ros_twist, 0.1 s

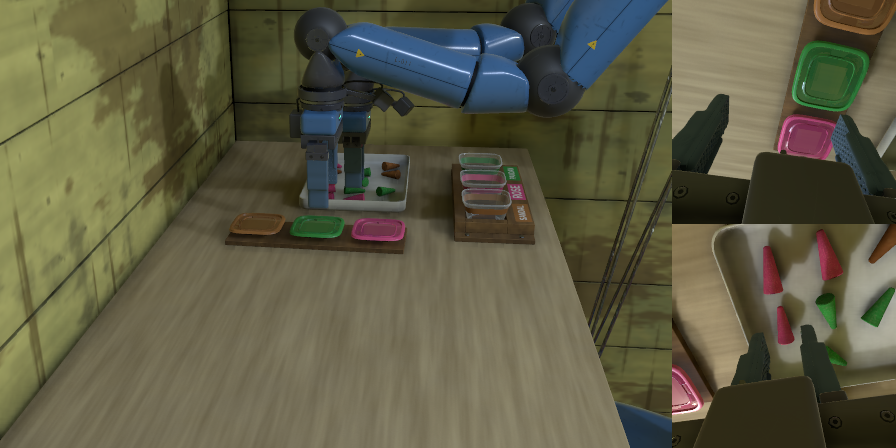R 574 5 52, -1 0 -100, -1 -100 0, 30. L 600 215 107, 0 0 -100, 0 -100 0, 94. Base. Camera 444 1363 520, 11 -92 -38, -99 -12 -1

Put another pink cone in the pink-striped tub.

right_twist: {linear: {x: -0.001, y: 0.000, z: -0.020}, angular: {x: 0.00, y: 0.00, z: 0.00}}
right_gripper: {position: 0.030}
left_twist: {linear: {x: 0.000, y: 0.000, z: 0.000}, angular: {x: 0.00, y: 0.00, z: 0.00}}
left_gripper: {position: 0.094}
cmd_vel: {linear: {x: 0.000, y: 0.000}, angular: {z: 0.00}}
